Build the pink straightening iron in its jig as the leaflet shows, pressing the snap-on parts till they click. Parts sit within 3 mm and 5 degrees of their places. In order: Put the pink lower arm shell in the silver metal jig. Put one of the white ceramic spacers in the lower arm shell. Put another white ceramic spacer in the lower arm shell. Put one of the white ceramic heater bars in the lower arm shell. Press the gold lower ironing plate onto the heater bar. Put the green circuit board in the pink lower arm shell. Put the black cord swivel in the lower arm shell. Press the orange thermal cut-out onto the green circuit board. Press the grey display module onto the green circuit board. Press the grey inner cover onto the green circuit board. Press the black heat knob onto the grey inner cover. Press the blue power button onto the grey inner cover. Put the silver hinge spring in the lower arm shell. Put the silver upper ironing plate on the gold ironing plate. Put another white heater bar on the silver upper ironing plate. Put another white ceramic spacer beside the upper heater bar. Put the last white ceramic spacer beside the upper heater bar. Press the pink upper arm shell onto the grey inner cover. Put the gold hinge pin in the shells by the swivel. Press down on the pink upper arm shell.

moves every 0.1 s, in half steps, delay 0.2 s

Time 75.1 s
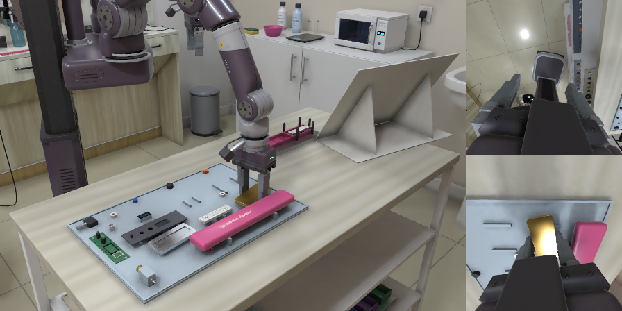C526 R515638481500600500581500441045e483523505 L469586641501600500534500406094e430471639

R497496501500500500490
R497496501500500500490
hold
hold
R498498499
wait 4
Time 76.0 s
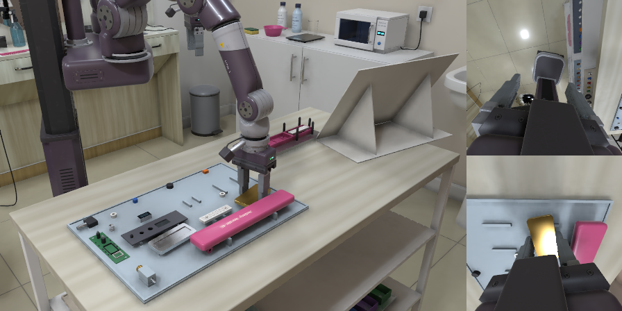C526 R515638480500600500581500441045e483524505 L469586641501600500534500406094e430471639

hold
R497496503
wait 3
R497484501
R497464501
R497436503
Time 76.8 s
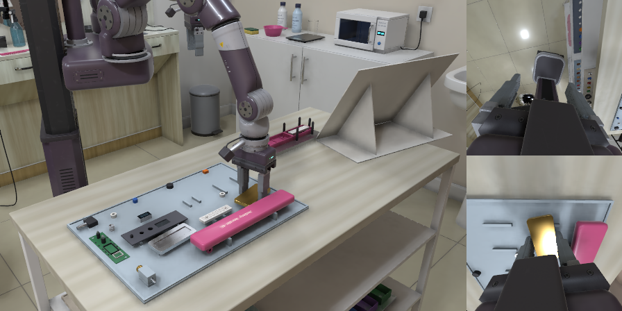C526 R514638481500600500581500441045e483522505 L469586641501600500534500406094e430471639

R491416512
R472428541500502500500
R451454569
R438478588501504503500
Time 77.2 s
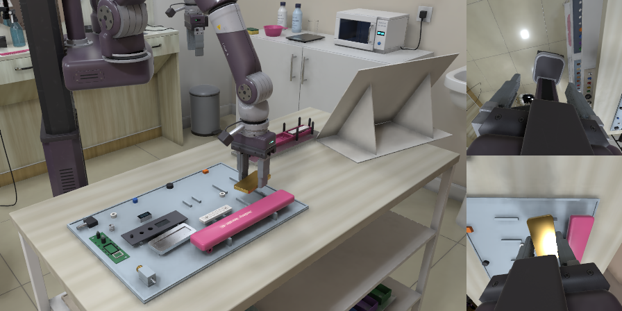C526 R514626481501600500581499441045e480513508 L469586641501600500534500406094e430471639

R436490593501506503500
R442496598
R455498603502504501500
R479498608502504501500
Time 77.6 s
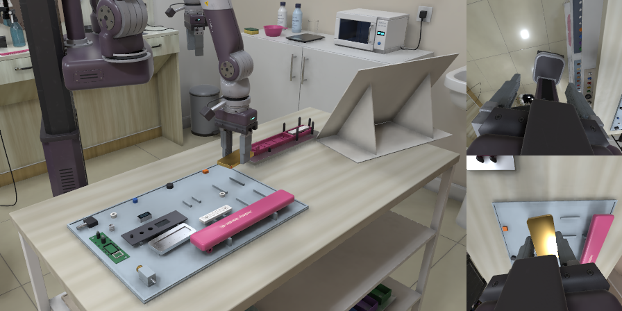C526 R503620498501600499579499438045e475501517 L469586641501600500534500406094e430471639

R507498609502506501500
R537498601502506501500
R559500594502506501500
R572500587502506501500
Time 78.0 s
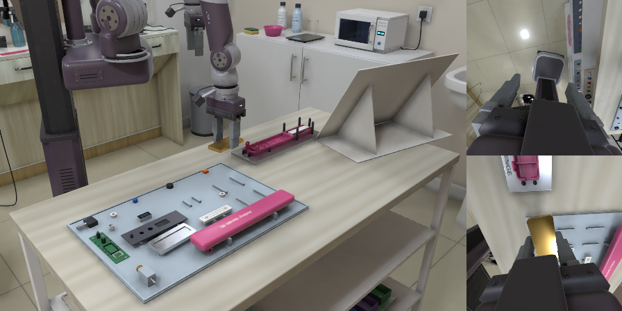C526 R500620523500600498576499435045e478498534 L469586641501600500534500406094e430471639

R578500582503506499500
R582500579503506499500
R580498579503506499500
R582498579
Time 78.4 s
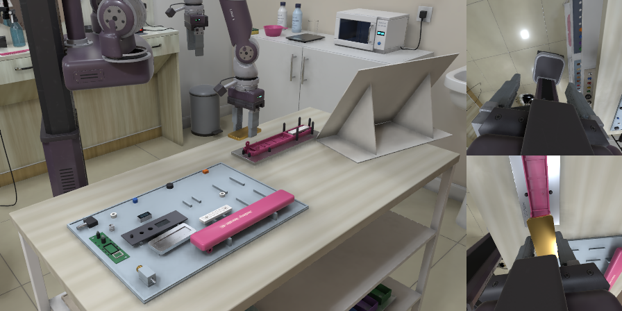C526 R513620539500600498574499432045e483500543 L469587641501600500534500406094e430471639

R580500579503504499500
R582500579501506498500
R582500579501506498500
R582500579501504498500
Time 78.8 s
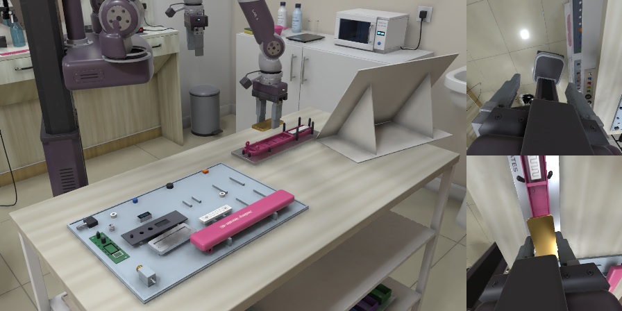C526 R531620556499600499571500430045e491506553 L469586641501600500534500406094e430471639

R580500579501504498500
R567508566501504496500
R550518550503504497500
R528522529
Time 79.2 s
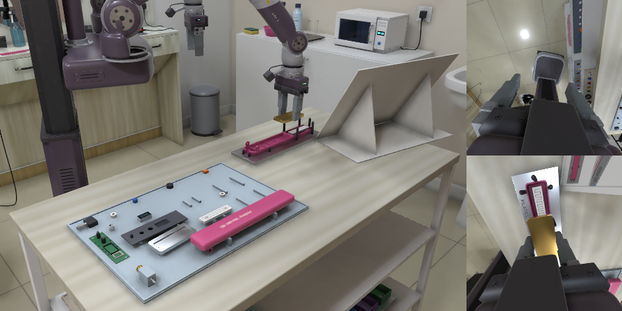C526 R550620574499600499568500427045e499520564 L469586641501600500534500406094e430471639

R511520510501500498500
R501512503
hold
hold
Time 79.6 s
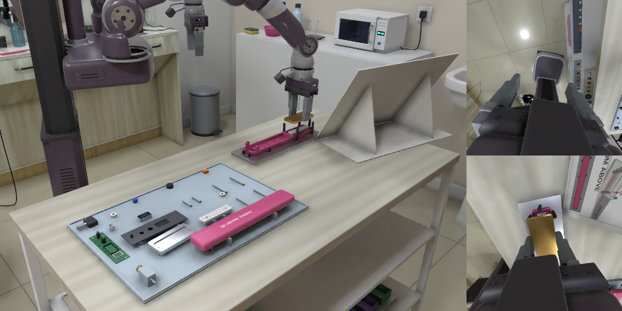C526 R555625579500600500567500426045e501527566 L469586641501600500534500406094e430471639

hold
hold
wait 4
R497506501
R497516501502500501500
